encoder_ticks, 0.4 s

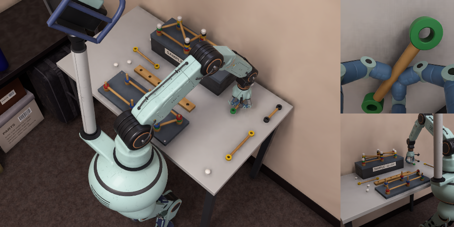R joints 12 50 84 2 39 -106, 548 -122 15, 0 0 -100, -4 100 0, 6, tips 0 -16 131, 6 6 129, -6 6 129. Torso joints 288. Base. Camera -475 -614 1576, 40 38 -83, 68 -74 -1
2184,2612,3006,2074,2495,842,6,0,-16,131,6,6,129,-6,6,129,288,0,0,2048

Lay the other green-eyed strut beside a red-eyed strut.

2161,2476,3111,2067,2525,893,5,0,2,118,-12,-7,109,13,-7,110,288,0,0,2048
